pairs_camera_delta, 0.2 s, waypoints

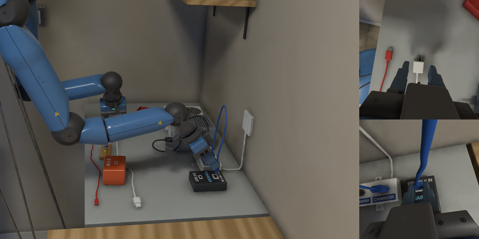R 111 143 1459, 55 72 44, 19 40 -90, 19. L -255 11 1750, -7 64 77, 98 -9 17, 43. Base. Camera 782, 7 -92 -39

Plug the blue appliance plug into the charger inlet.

R: position x=-1 y=+6 z=+2 rotation rx=+0.4 ry=+0.4 rz=+0.4 grip=-19 | L: position x=+0 y=+0 z=+0 rotation rx=+0.0 ry=+0.1 rz=+0.0 | base forward=+0 left=+0 turn_left=+0.0
